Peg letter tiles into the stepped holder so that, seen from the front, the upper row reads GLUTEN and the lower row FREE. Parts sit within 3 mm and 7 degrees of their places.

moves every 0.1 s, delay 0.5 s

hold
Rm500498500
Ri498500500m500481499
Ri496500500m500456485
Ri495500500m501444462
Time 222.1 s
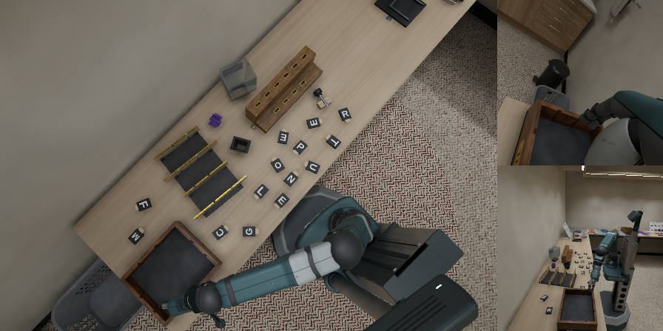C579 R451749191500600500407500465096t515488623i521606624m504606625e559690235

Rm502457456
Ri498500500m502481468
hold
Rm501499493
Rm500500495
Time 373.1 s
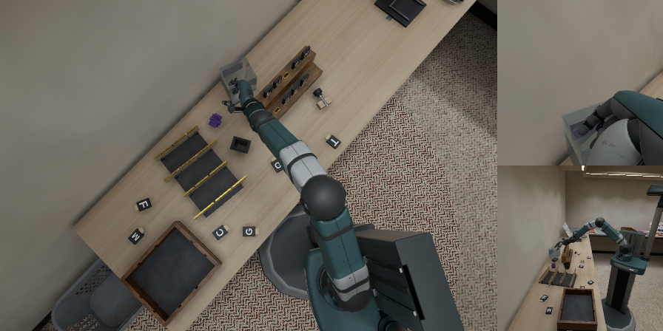C579 R475750365431569520525497597040t515510624i515585626m507543574e539663264

R457500457500491501500
R459500456499491500500
R460500455499491500500
R462500454500491500500
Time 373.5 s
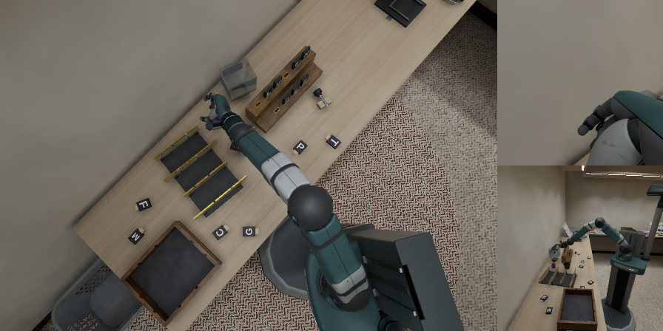C579 R454749349428569510512498599040t515510624i515585626m507543574e531662258

R464500453500491501500
R467504453499492501500
R469510454499492500500
R473520457500492500500
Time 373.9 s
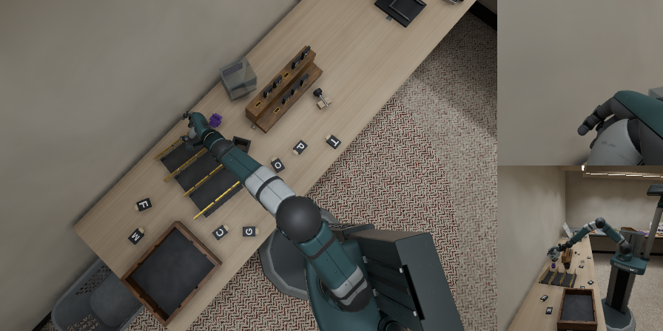C579 R437750330427569500499499600040t515510624i515585626m507543574e525661251

R477530461500493500500
R480540464499494500500
R482546465500494500500
R483548466500494500500
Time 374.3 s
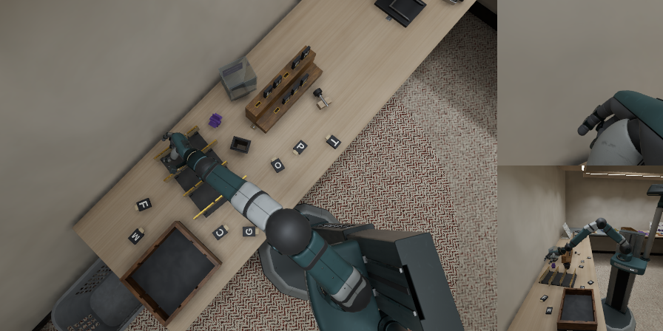C579 R422751310428568490486499599040t515510624i515585626m507543574e519661245

R485547467500494500500
R488543470500495500500
R490536475500496500500
R493525482500497500500
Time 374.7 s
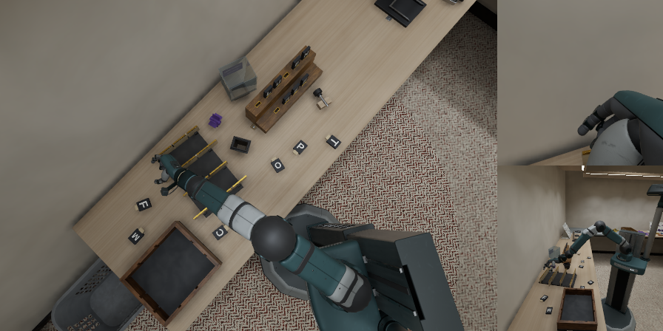C579 R413765293429568482475500597040t515510624i515585626m507543574e510670243

R496515488
R498507494
R499502498500500500500
hold
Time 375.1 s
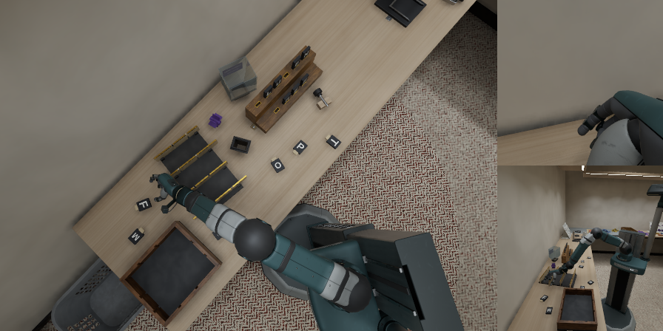C579 R407785279431569476467500595040t515510624i515585626m507543574e501682241

hold
R496502498500500500500t500504501i500496500
R491505496500499500500t500506500
R483510493500498500500t500503500
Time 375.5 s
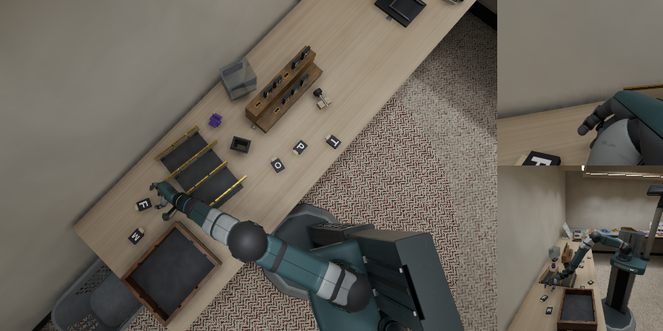C579 R405791275432568475465500594040t515510624i515585626m507543574e499685240

R478513491500498501500t500507499i500494499
R480514492500498501500t500499500i500499500
R484514494500498500500
R490513496
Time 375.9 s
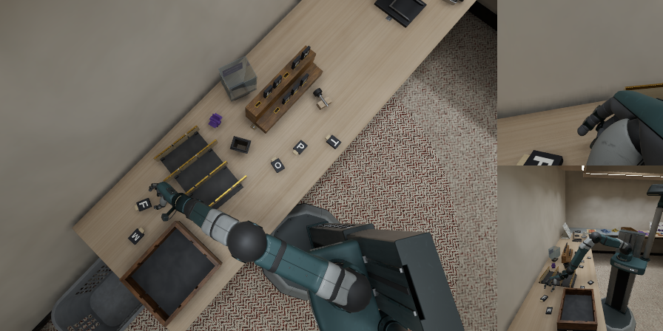C579 R403792274432568474464500593035t515512624i515582626m507543574e499687240

R495511498t500506500i500495500
R498508499t500510500
R499505499i500495500
Rt500503500i500494500
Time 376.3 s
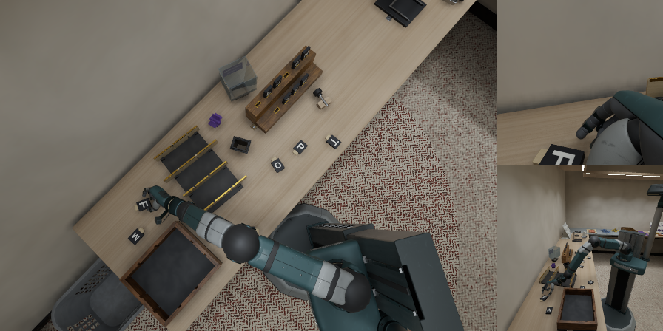C579 R395798270432568472461500592032t515515624i515579625m507543574e495696238

R500501500500500500500t500498500i500497500
Rt500508498i501489498m500500499
Rt501518496i502483496m500500497
Rt501517496i502485496m500500498
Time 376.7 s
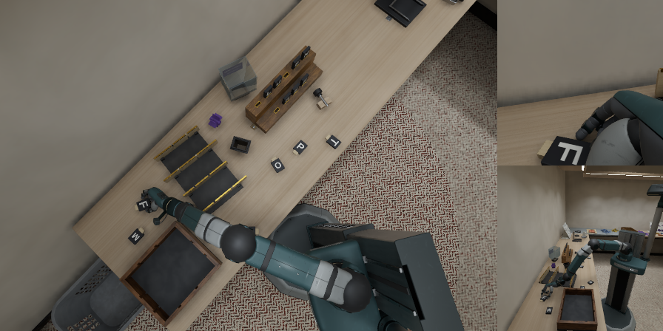C579 R393801270432568471461500592023t515521624i515575626m507543574e494700238

R500500500501499498500t500504500i500496500m500500501
R499499500502497495500t500498500i500501500
R499499500504496492500
R498500500504494491500
R498500500504495492500
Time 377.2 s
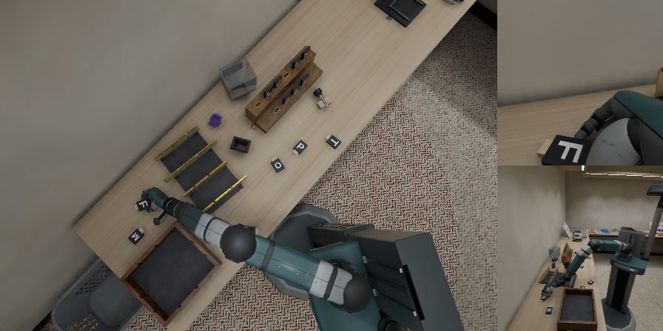C579 R393801270432568471461500592020t516522624i515572625m507543572e494700238

R499500500503496494500t499503500i500498500
Rt499512498i501489498m500500499
Rt500520495i502481495m500500497
Rt501524494i503477494
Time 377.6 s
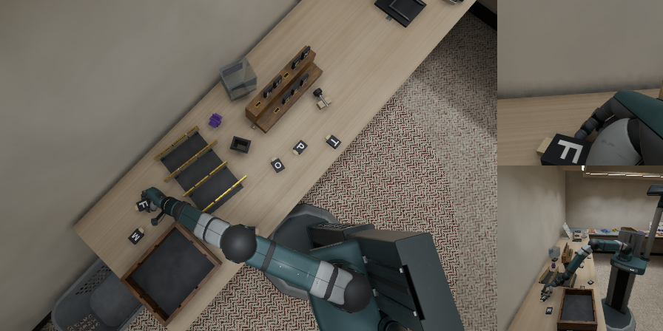C579 R393801270441576471455500589024t517520624i516573625m507543574e494699238

R499500499t500522494i502479494m500500497
R499496500t500521495m500500497
R500490501t500517496i501483496m500500497
R501482504503499501500t501510498i502490498m500500497
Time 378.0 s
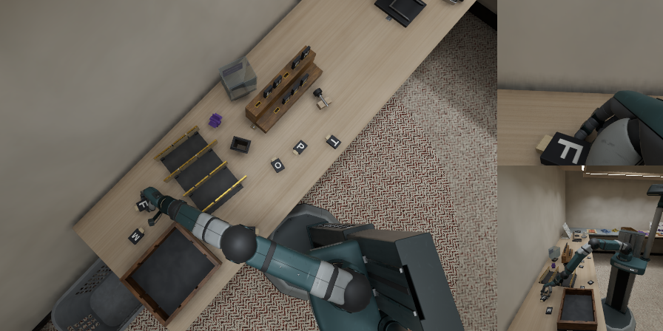C579 R393801270447579471452500588021t517522624i516571625m507543572e494698238

R502477507507497503500t501507499i502493499m500500497
R504474512513495504500i501493499m500500497
R506474517518493505500t500507499i500493499m500500497
R507476521521493505500m500501498
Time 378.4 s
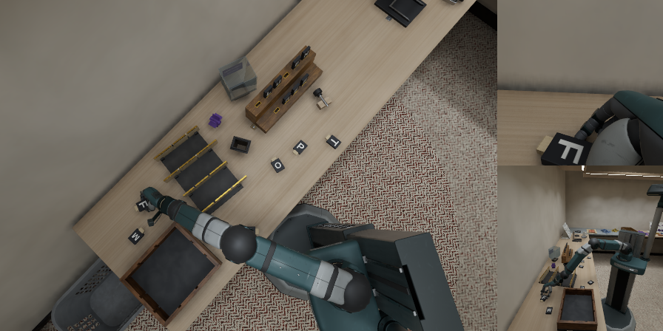C579 R393800270447579471452500588020t515522624i515571625m507543569e494697238

R508479522523493504500t501508499m500501498
R508480523525493503500t501509498i501491498
R509480523525494501500t501511498i501490498m500501499
R509480523524495499500t501512498i502488498
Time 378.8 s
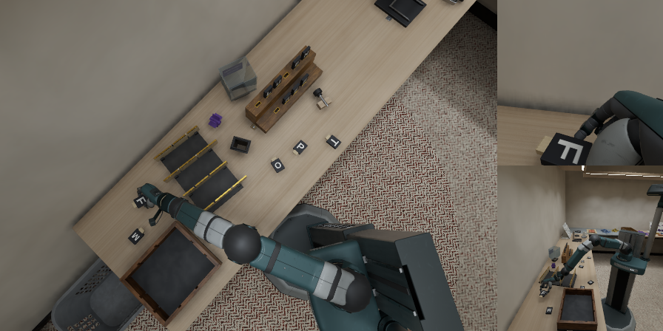C579 R395789275444581481446481582022t516521624i515572625m507544565e497690239

R509479524523496497500t501514497i502487497
R510480523523497495500t501515497i502485497
R510480523522497494500t501512498i501488498
R510480523522497492500t501511498i501490498
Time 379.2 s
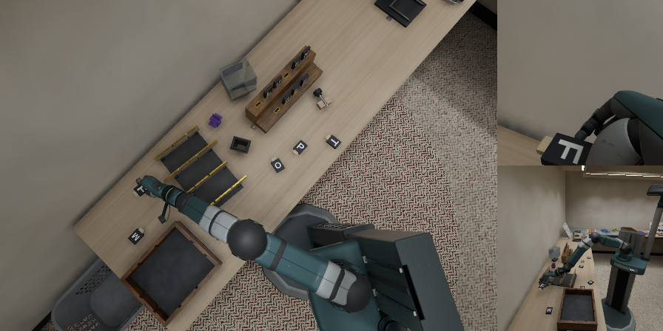C579 R398780286441581505440452564022t516521624i515572625m507545563e500686242

R511480523521498490500t501509498i501491498
R511480524519498489500t501507499i501493499
R511480523518498487500t500505499i501495499
R511479523518498486500m500499501
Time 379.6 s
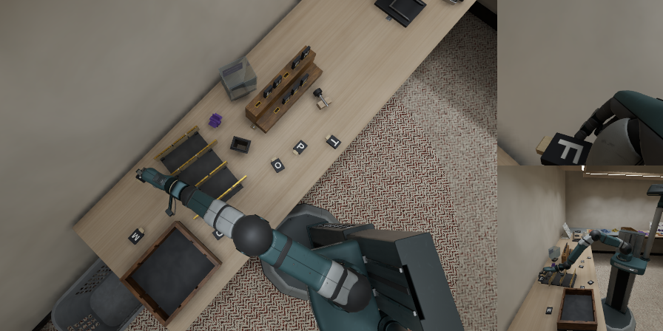C579 R402771297445578530433437540022t516522624i515571625m507545563e503682244

R512480523517497484500
R511483521514497484500t500506499i500494499m500500502
R510485518511498487500t500507499i500493499m500500501
R507489513507498490500
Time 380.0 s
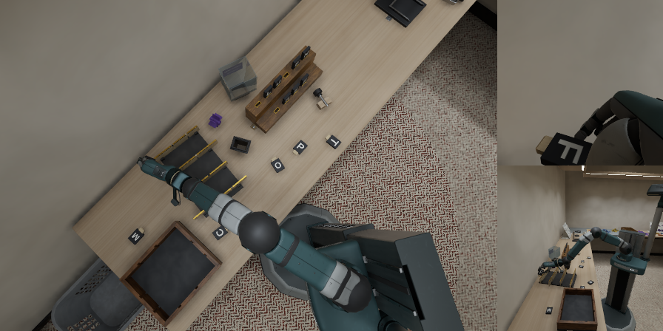C579 R407762308456574551422440519022t516521624i515572625m507545563e507676246

R504492508504499493500i501493499m500500499
hold
R501500501
R501500500
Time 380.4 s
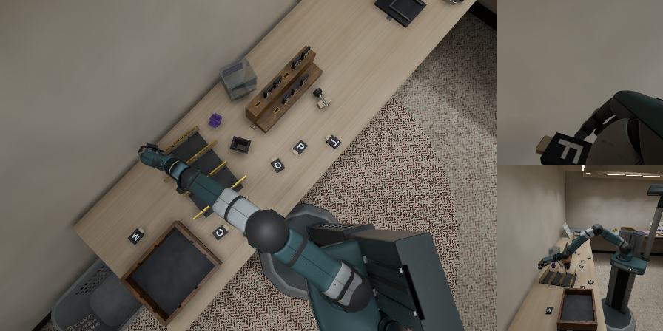C579 R412754318469569565410457504022t516521624i515572625m507545564e511671247

hold
R500500500501500500500
B496500504
R500500500500500500500 B488500512
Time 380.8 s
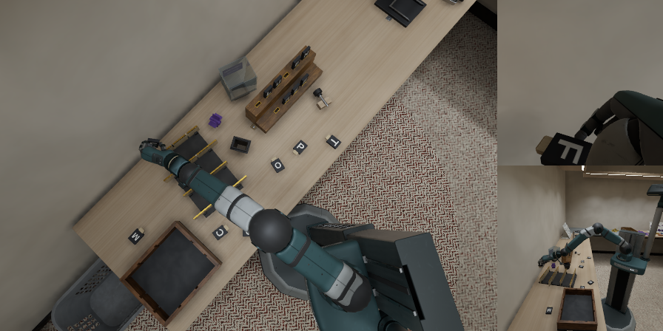C579 R414752320473569567407462501022t516521624i515572625m507545564e512670247

B479500521
R502498499 B471499529
B463499537
R500500499 B456498543
R501499500 B449498549
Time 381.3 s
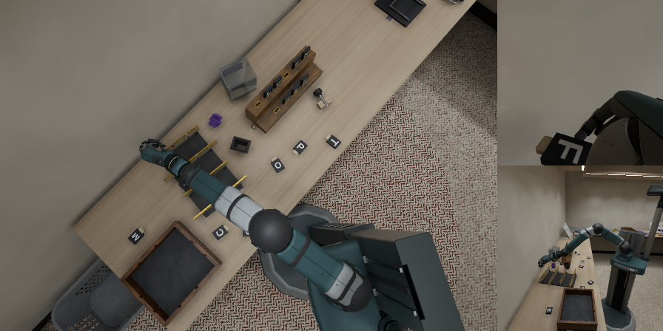C579 R414752318472568567407462500022t516521624i515572625m507545563e514670247

B444497554
B439497559
R500500499 B436496563
B433496566
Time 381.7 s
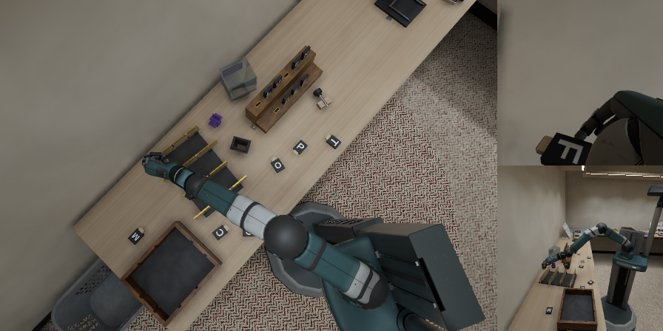C579 R418752303465568564408462490022t516521624i515572625m507545563e525670243

B431496567
R500500500500500500500 B430496568
B430495569
B432495567
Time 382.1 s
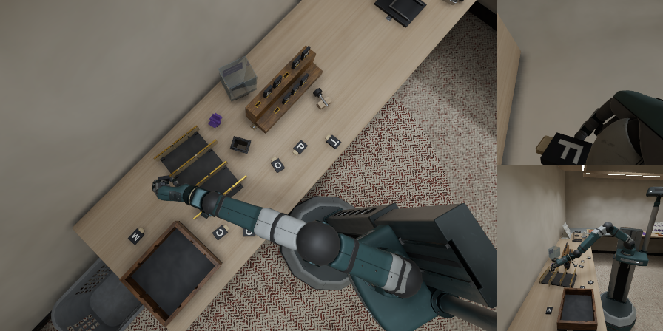C579 R429752280454568556411462473022t516521624i515572625m507545563e545670240

B434496562
B438496558
B443497556
R499500499 B448497550
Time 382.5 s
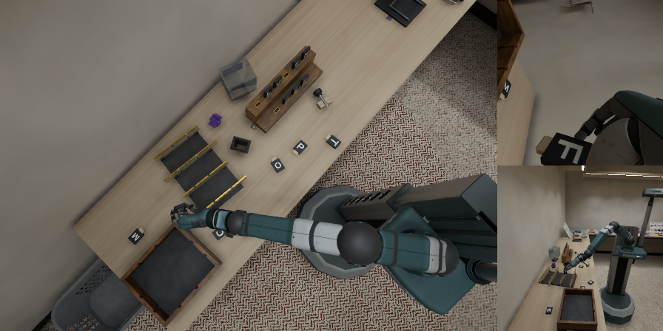C579 R446752256443568545419462455022t516521624i515572625m507545563e568670241

B454497544
B461498537
R500501500 B469498528
R499501500 B478499521
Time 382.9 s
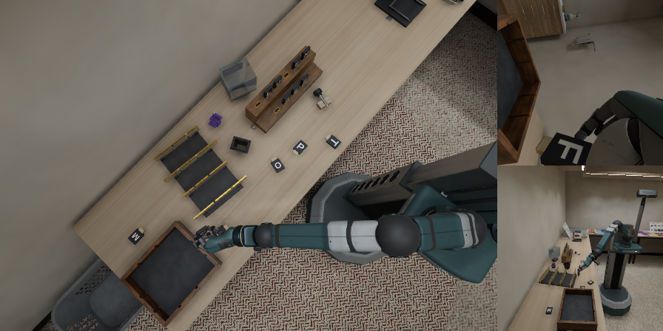C579 R466752238435568534429462441022t516521624i515572625m507545563e588670246

B486499513
R499501500t501507499 B493499506
B495499502
R500500500 B490499500
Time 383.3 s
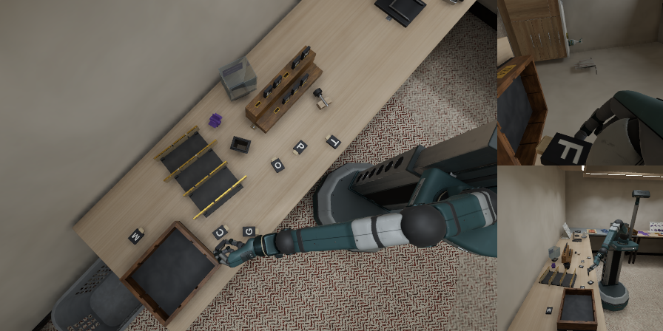C579 R480752229432568526436462433022t516521624i515572625m507545563e601670252

B480499497
B471499493
B463500488
B456500485
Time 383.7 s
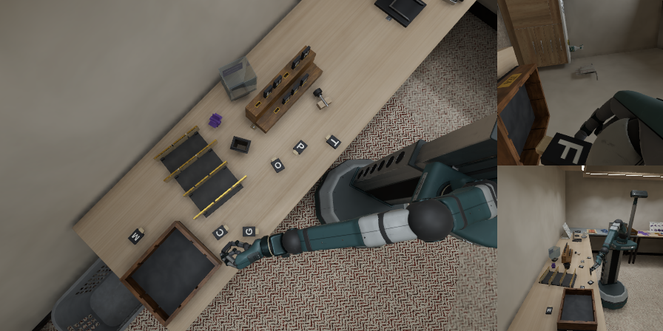C579 R483752229431568525438462432022t516521624i515572625m507545563e603670254

B450500484
B444501483
B439501481
B435502482
